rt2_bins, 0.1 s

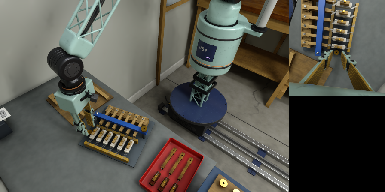R 987 -98 69, 0 0 -100, 95 33 0, 38. Base. Camera 1207 422 785, -53 -46 -72, -66 75 1

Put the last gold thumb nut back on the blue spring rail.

0 128 128 123 128 128 128 199 128 128 128
